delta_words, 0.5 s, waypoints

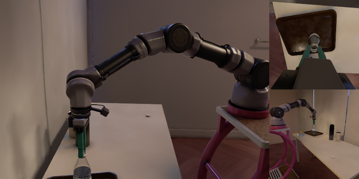R -171 506 889, 0 100 0, 3 0 100, 26. Camera 723, 1 29 96, 100 -3 0

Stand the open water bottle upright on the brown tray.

R down 5 close 6
